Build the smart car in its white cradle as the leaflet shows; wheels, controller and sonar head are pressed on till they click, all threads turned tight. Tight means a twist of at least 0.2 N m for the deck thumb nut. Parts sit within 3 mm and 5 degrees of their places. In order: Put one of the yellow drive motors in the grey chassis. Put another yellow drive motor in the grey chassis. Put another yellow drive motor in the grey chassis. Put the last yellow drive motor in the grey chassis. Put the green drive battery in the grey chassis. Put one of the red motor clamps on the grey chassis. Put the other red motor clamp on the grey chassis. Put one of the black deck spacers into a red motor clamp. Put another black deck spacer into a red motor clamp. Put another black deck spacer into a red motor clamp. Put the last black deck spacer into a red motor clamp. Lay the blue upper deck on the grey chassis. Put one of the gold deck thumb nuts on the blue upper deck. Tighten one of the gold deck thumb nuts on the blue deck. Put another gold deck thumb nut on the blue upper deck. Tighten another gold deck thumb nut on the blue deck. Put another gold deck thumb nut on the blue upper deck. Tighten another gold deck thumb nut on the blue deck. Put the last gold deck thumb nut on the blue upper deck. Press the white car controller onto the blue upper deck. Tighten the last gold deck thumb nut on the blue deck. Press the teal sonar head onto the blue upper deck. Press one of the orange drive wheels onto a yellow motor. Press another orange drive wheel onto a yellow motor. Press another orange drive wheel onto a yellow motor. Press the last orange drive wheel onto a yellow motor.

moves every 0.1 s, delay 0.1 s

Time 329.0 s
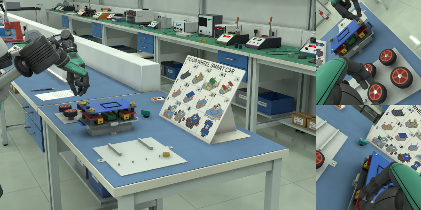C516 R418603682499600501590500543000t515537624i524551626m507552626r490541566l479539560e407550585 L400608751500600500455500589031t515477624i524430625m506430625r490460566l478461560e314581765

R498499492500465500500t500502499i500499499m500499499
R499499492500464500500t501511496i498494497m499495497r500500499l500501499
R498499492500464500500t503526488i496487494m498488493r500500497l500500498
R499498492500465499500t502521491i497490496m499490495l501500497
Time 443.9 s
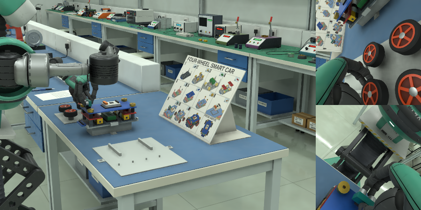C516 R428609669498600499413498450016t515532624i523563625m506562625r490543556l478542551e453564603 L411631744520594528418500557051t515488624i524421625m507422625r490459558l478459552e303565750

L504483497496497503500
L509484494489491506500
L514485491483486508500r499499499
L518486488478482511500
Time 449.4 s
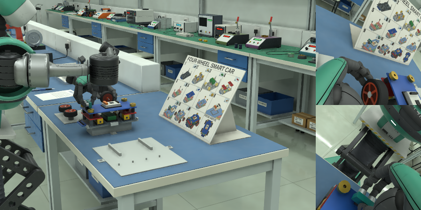C516 R428610669498600500413498450018t516529624i526564625m501562625r490543556l478542551e454564603 L443620716536535414412483456051t515488624i524422625m506422625r490457556l478458551e325568756

R500499500t500498499i500502499m499501499 L517524488e518523497
R500495500t500495500i499504500m500504499r500499502l500499501 L511514489
R500488499i498505501m502507500r500500504l500500503 L507505491
R501481496499503500500t499498501i498503501m503506501r500498505l500499504 L503501495
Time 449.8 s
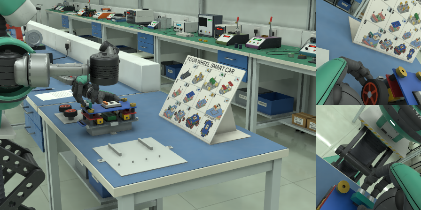C516 R428609670498600501413499451026t516526623i525567625m500565624r490542557l478541552e454564602 L449628712535536414412483457051t515488624i524422625m506422625r490457556l478458551e333577755

R503476491500507500500i499500500m504501501r500499503
R508480482500515500500r500500502l501497504e506490472
R512488473500523500500m503499500r500500502l501498503e508494455
R515496465499530500500l501499503e506499442
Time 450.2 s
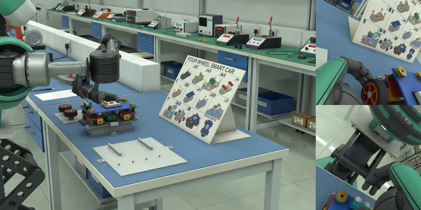C516 R430601665498600501407499464029t515525624i524569625m505568625r490542562l479539557e455561597 L449629711536536414412483456051t515488624i524422625m506422625r490457556l478458551e334577755

R517501461499534500500r500500502e501503434
R517502460500535500500r499500502l500500501e494501430 Lt501477496m501509498
R517503460500535500500
R517502460500535500500r500499501l500500501
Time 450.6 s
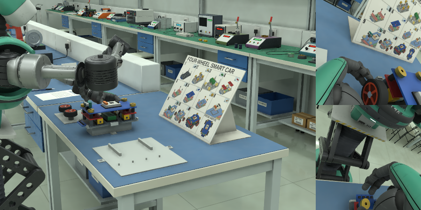C516 R437601649500600501400500510029t515525624i524569625m506568625r490541564l479539559e455561572 L449629711536536414412483456051t515488624i524422625m506422625r490457556l478458551e334577755

R518503460499535500500r500499501
R518502460499534500500
R518502460499534500500
R517502460499534500500
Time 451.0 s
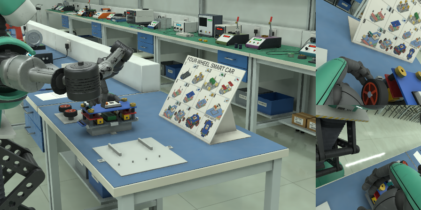C516 R443602633500600500417500555029t515525624i524569625m506568625r490540566l479539560e445561546 L449629711536536414412483456051t514488624i524422625m507422625r490457556l478458551e334577755

R517504462499533500500
R514506467500529500500
R511510475500522500500
R507511485500513500500
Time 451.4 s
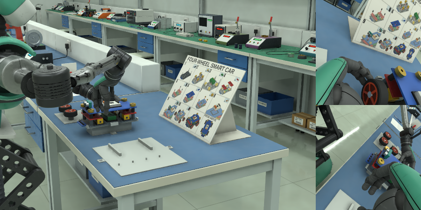C516 R449604619500600500448501585029t515525624i524569625m506568625r490540566l479539560e429560527 L449629711536536414412483456051t514488624i524422625m507422625r490457556l478458551e334577755

R504509493499506500500 L500500500t503477496
R501505498
R500502500500500500500
hold
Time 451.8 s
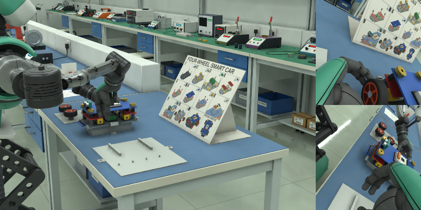C516 R451607616500600499455501589029t515525624i524569625m506568625r490540566l479539560e424560523 L449629711536536414412483456051t515488624i524421625m507422625r490457556l478458551e334577755

hold
L500500498499498500500
L500501496498497499500
L500501495
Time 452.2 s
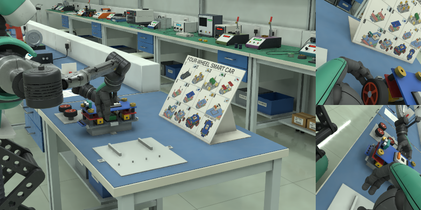C516 R451607616500600499455501589029t515525624i524569625m506568625r490540566l479539560e424560523 L449629710537535414412483455051t515488624i524421625m507422625r490457556l478458551e334577755

L500501495
L501500495500499500500e500505499
L502500495
L503500495
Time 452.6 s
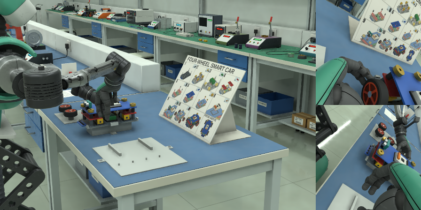C516 R451607616500600499455501589029t515525624i524569625m506568625r490540566l479539560e424560523 L449629708539534414413483454051t515488624i524421625m507422625r490457556l478458551e333579754

L503499495
L503500495
L502499496
L501500497
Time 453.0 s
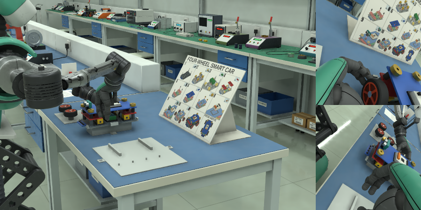C516 R451607616500600499455501589029t515525624i524569625m506568625r490540566l479539560e424560523 L451629706539534414413483454051t515488624i524421625m507422625r490457556l478458551e334580754

hold
L500500499
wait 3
Lt502472495i498515497m499512498
Lt504457487i498523494m499520494l501500501e498506498
